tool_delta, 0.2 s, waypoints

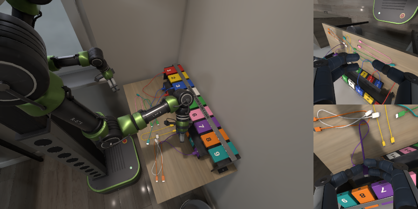R 131 741 335, 4 100 2, -2 -2 100, 5, tips 0 -14 128, 12 5 131, -12 12 131. L -241 723 617, 40 82 -42, -27 54 80, 25, tips 0 22 130, 12 -20 130, -12 -21 131. Base. Camera 910, 1 82 58, 100 -1 0

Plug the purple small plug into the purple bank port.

R471518524502513474495t500503499i500497498m500498499 L500500500500500500501t500500500i500500500m500500500
